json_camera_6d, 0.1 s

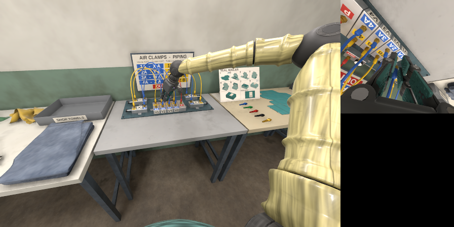R -37 -109 779, -34 55 76, -70 40 -59, 13. Base. Head -18 34. Camera 511, 0 -82 -57
{"arm": {"position": [-0.037, -0.109, 0.779], "rotation": [0.633, 0.733, -0.250, -0.698, 0.400, -0.594], "gripper": 0.013}, "base": [0.000, 0.000, 0.000], "head": [-0.321, 0.601]}

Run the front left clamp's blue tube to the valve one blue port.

{"arm": {"position": [-0.072, -0.114, 0.814], "rotation": [0.628, 0.737, -0.248, -0.703, 0.402, -0.587], "gripper": 0.000}, "base": [0.000, 0.000, 0.000], "head": [-0.320, 0.601]}
